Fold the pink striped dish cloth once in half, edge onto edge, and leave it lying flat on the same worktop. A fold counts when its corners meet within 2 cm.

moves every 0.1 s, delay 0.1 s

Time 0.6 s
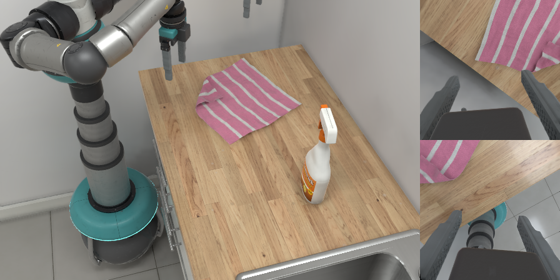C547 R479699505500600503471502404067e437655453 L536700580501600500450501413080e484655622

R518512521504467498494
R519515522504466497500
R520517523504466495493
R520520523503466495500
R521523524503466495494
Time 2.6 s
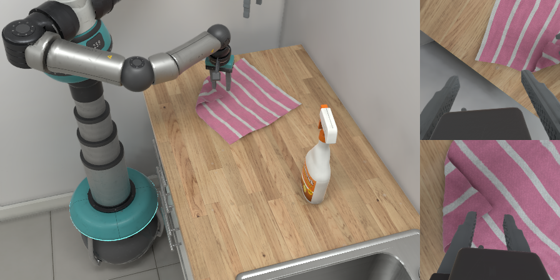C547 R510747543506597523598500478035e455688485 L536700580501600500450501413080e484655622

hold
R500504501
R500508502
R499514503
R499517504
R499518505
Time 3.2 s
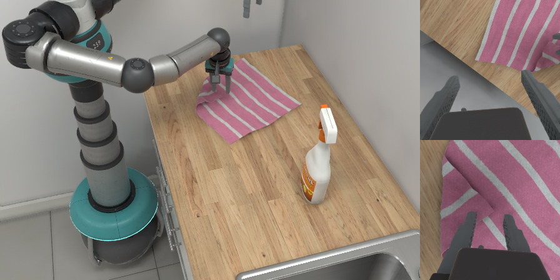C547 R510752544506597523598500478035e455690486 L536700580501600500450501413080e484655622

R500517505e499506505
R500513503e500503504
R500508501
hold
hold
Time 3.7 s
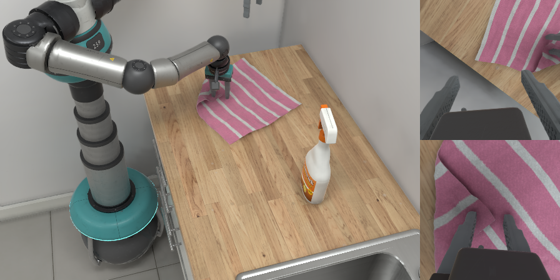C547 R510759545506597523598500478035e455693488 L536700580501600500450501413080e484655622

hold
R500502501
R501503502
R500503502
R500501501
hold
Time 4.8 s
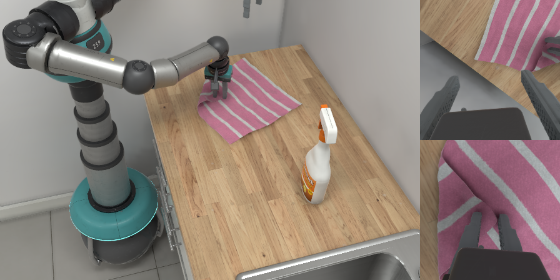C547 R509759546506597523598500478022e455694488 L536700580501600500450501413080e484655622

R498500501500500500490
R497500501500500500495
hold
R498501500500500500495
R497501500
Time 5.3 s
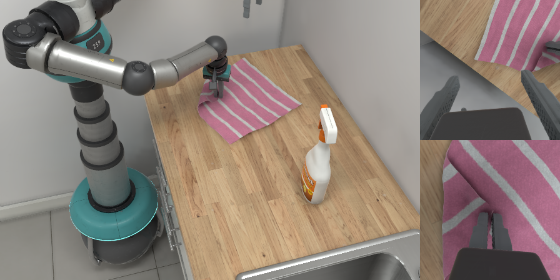C547 R508759547506597523598500478003e455694488 L536700580501600500450501413080e484655622

R497500501
R497500501
R497499501
R497496500
R498492500
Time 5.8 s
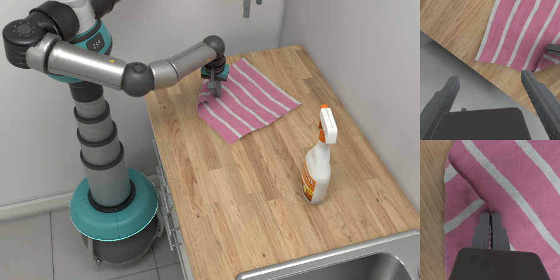C547 R507759547506597523598500478002e454694486 L536700580501600500450501413080e484655622

R497487501
R496484502
R497486501
R498490500
R499495500
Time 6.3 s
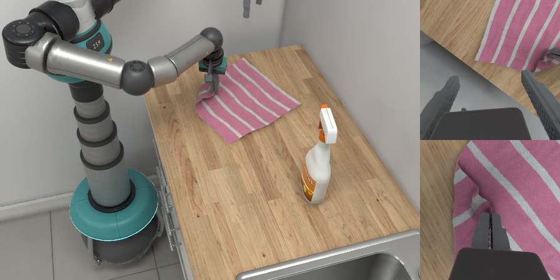C547 R505752547505597523598500478002e455691484 L536700580501600500450501413080e484655622

hold
hold
R497496501499499500500
R491493502497499501500
R482490504493498501500
R474490506490498502500
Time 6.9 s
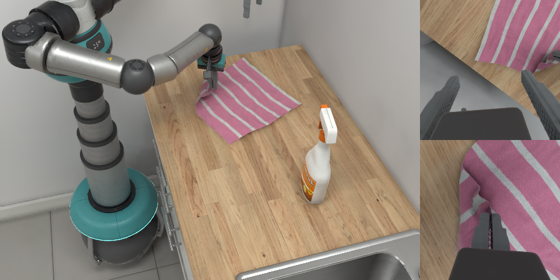C547 R502750548504598520598500479002e455688485 L536700580501600500450501413080e484655622

R468495506489497502500e503487506
R466503506490497502500e502493506
R466511506492498502500e501498505
R469516507495499502500e500505504
R474519505496499502500
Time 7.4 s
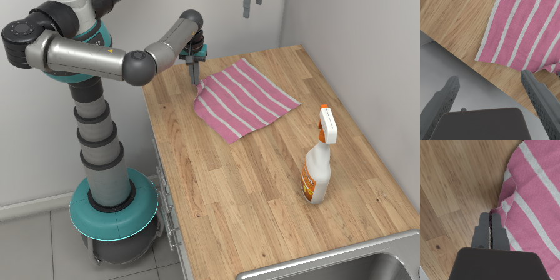C547 R485751551501600503599499483002e456686487 L536700581501600500450501413080e484655622

R478519504
R486514503
R492509501500500500511
R495504501
R496501501500500500516
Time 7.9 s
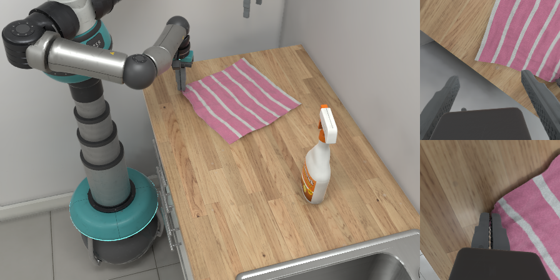C547 R477758552500600500599500484008e456689488 L536700580501600500450501413080e484655622

R497500501
R497500500
R493500501
R490500502
R487500502
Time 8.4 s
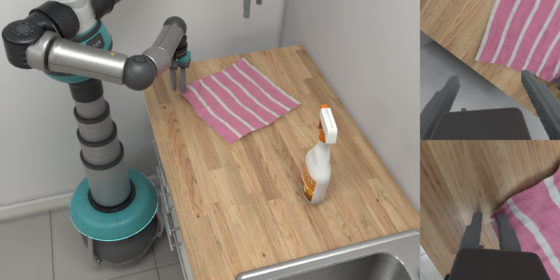C547 R474758553500600500599500484020e456690488 L536700580501600500450501413080e484655622

R485498502500500500504
R486494503
R489488502500500500507
R496479501
R504472499
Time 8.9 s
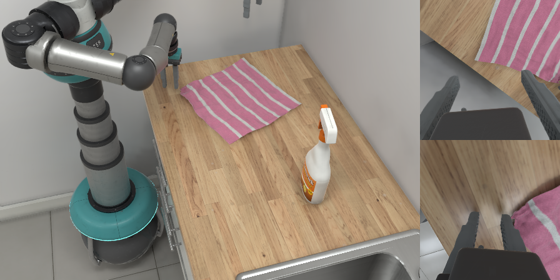C547 R467755554501600500599499484031e456687487 L536700581501600500450500413080e484655622

R509473499
R510478499
R506487499
hold
hold
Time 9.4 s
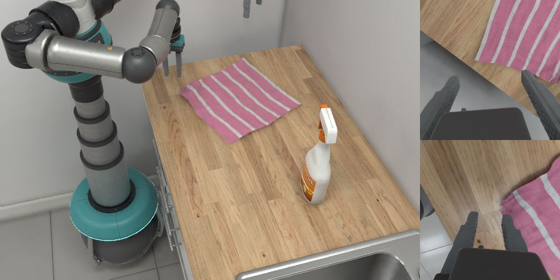C547 R471744553500600500599500484031e456683487 L536700580501600500450501413080e484655622

hold
R502496500 L499504504500497503492
R503490499 L499510508500493506476
R505486499500500499500 L499521513501490509500
R506486498500500498500 L499531517502488511476
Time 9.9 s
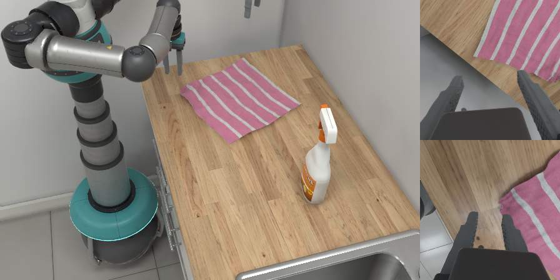C547 R472740553501600500599499484031e456681487 L535705584493600500458497409060e485657621

R506490498 L500539518502487511500
R505495499499501499500 L500542516502489510487
R505501499499501499500 L500543514502491508500
R504505499500500498500 L500543513502493506494
R504510498 L499544511501494505500e505520498
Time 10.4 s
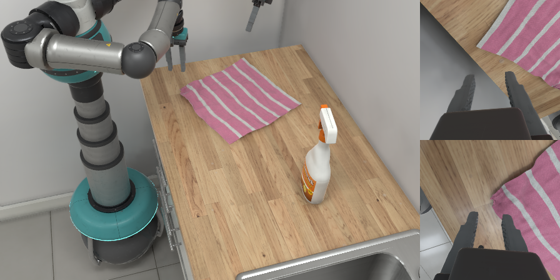C547 R475738552504600499599496484031e456679486 L535727592476597501477495403032e488664619

R503513499e500502500 L498543509501495504500
R503517499e500505501 L496540508501496503500
R502518500 L496533505501497502500
R501517499 L496524503e501512501
R501512500 L497515501500500500497e500509502
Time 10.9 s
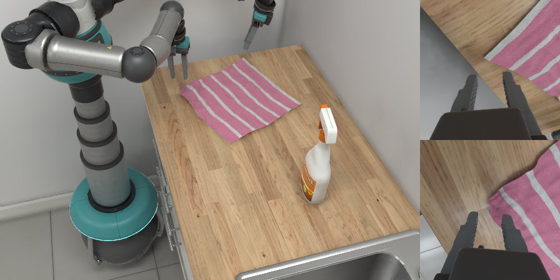C547 R476747552504600500599496484031e456683486 L534747595470595501484495401032e490672618

R500506500 Le500506502
L499501500
hold
hold
L501500500
hold
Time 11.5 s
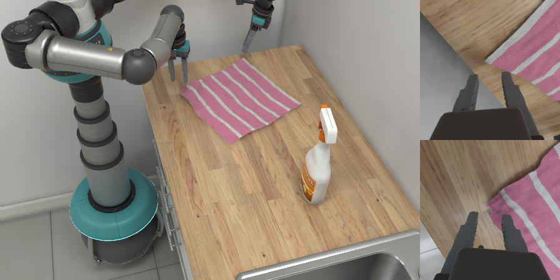C547 R476748552504600500599496484031e456684486 L533748596470595500483495402029e490674619

hold
hold
R501504500 L500504499
R501509499 L499509498
R500515499 L499514498
R500518499 L498517498
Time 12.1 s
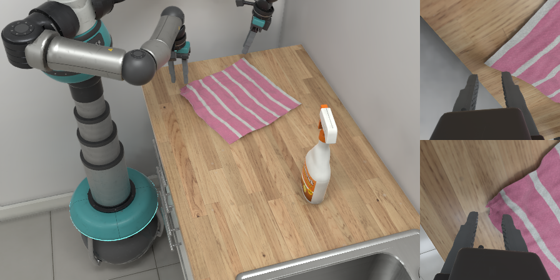C547 R476751551504600500599496484031e456686486 L533751595470595501483495402029e490675618

R500519499 L498519498
R500517499 L497518498
R501513499 L498512499
R501508500 L498507500
R500504500 L499504500
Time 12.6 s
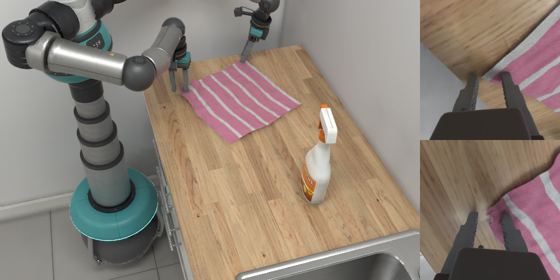C547 R476759551504600500599496484031e455689487 L532759594470595501483495402029e491677617

hold
L500500500
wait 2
R500501500 L500502500
R501503501 L500503500
hold
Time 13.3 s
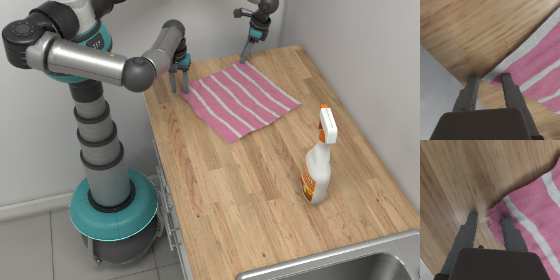C547 R476760551504600500599496483031e455690487 L532760594470596501483495401030e491678617

hold
R502502501500500499494 L500502498500500500495
R503501501500500499488 L500501497500500500489
R506501500 L500501496
R505501499500500500491 L500501497500500500491
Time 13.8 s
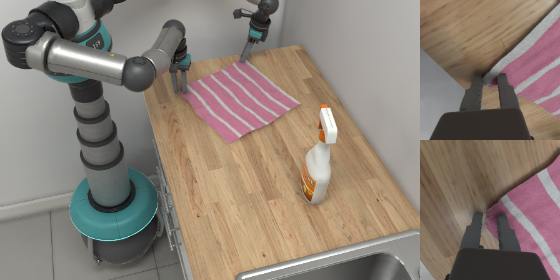C547 R477760551504600499599496484019e455690487 L532760593470596501483496401018e491678617

R505501499500500500491 L499501496
R503501500500500500497 L499501497500500500497
R503501500 L500501497
R503501499500500500495 L500501497500500500495
R504501499 L500501497
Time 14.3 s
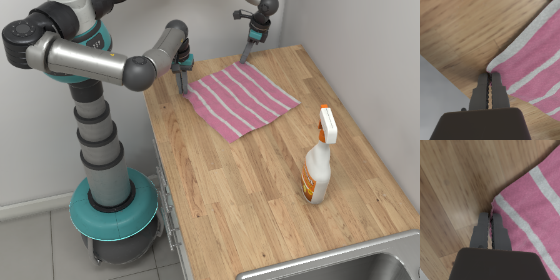C547 R479760551504600499599496484002e455690488 L531760591470596500483495402002e491678616

R503501499 L500501498
R502500500 L500500498
R501499500500501500500 L499499499
R499495502501503499500 L499495501500497502500
R497491505503506497500 L497491504499493504500
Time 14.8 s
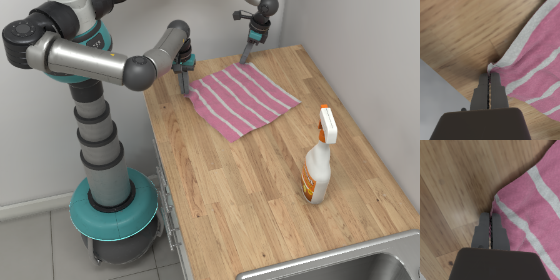C547 R480760551505600500598495482002e455690487 L531759591470595500485495401002e491678616

R494484508505511495500 L495484508498488507500
R492478510508516494500 L493478511498484510500e499495503
R491473511510519493500 L492473512497481512500e499496502
R492471511510519493500 L492471511497480513500e499497502
R493471510511519494500 L493471510498480513500e499499499
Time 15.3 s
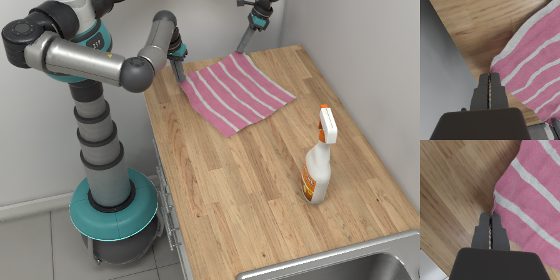C547 R476749555516598510590489457002e455688483 L528748596457589487512491401002e490676617

R495471508512519495500 L495471508499482512500e502498496
R497472503512518495500 L498472504499483511500e504498494
R499473500511517495500 L501473500499484510500
R504475494510515496500 L504476494499485508500
R509479488509513497500e494495481 L508479488498486506500
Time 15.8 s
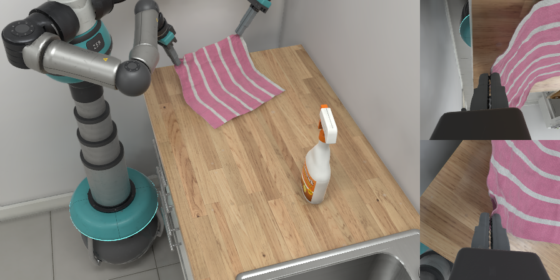C547 R475733557532592522568494427002e453685476 L527732597447578467547495412002e492675615

R513485480508510498500 L513485481498489503500
R517489475506508498500 L518490476499491500500
R518495473504505499500 L519495474499494497500
R517500476502502499500 L518499475499496496500
R513502482 L513502482500497496500
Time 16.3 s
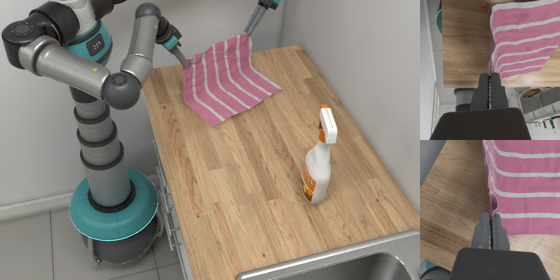C547 R483728545538588527558500419002e447686463 L535727585453577457559492420002e497675606

R509501488 L509502489
R504500495500501500500 L504501496
L501501498499500499500
R500500500
hold
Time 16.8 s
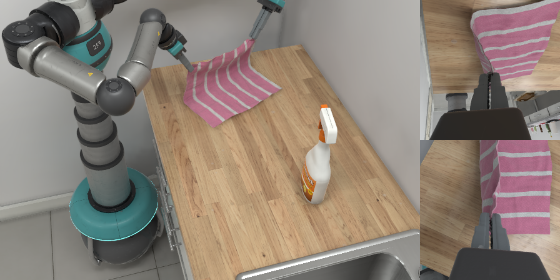C547 R486728542538588527558500418002e446686461 L538728582455578456560490421002e497675605

hold
hold
hold
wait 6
R503503496500503502500 L503503497502497499500
R506508492499506504500 L507507492504493497500
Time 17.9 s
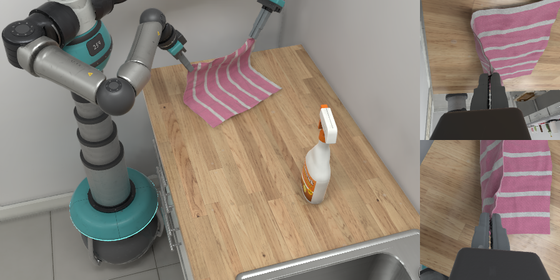C547 R486729541538589526556500417002e446686461 L538728582457579456561490422002e497675605

R511515484498512507500 L512514485506487494500e492492518
R515520478497517509500 L516520479507482492500
R517525474497520510500 L518524475507478491500
R518528473497521510500 L520527473506476491500
R519529473497522508500 L520528473504476492500
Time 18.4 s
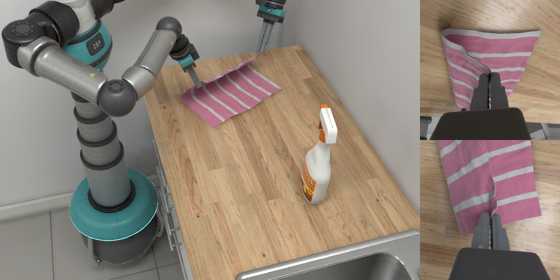C547 R493738531530594514532503405002e446688462 L545737572479587456580490441002e493673613

R519529473497521506500 L519529474503477494500
R518529474497520505500 L518528476502478495500
R516527476498519504500 L518527477501480497500
R514523480499517503500 L516523481500483499500e508504486
R511518483500513502500 L513518484500487500500
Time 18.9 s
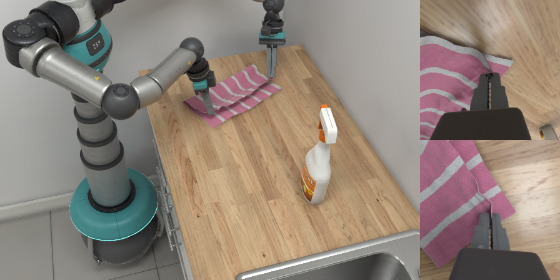C547 R503754517521598499492501400002e447695466 L555753558505590457596484478002e495676610

R508512488500509500500 L508512489500491500500
R505508493500506499500 L504508494500494501500
R502504497 L502503498
hold
hold
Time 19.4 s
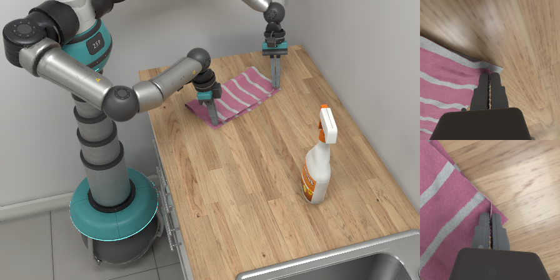C547 R506758514521598497483501401002e446697466 L558757554508590457598485487002e496678607

L500500500
hold
R500499497
R499499494500500501511 L500500500500500500511
R499500494 L502500500
R500500496500500500513 L503500500500500500518
R500500497 L503500499
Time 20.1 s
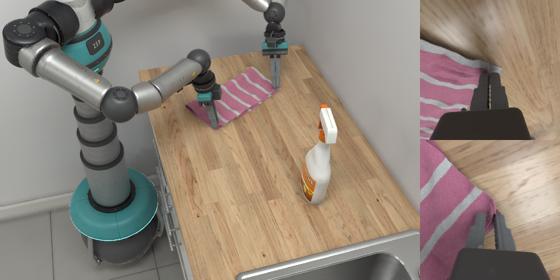C547 R506758512520598497483501401017e446696465 L558757554508590457598485487002e496678606

R499500497 L504500499
R499500494 L507500499
R499500490 L510500499
R498500487 L513500498
R498499485500500500503 L515499498500500500503
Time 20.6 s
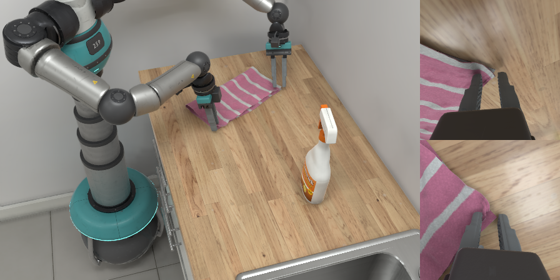C547 R505758508521598497483501401020e444696462 L562757554508590457598485487020e498680601

R498496485e495493488 L514495498
R498490488500500500517e496491489 L512490499500500500517
R498479493 L507479501
R498469499500500500524 L501469505500500500525
R496462507e501490498 L492463511e493473524
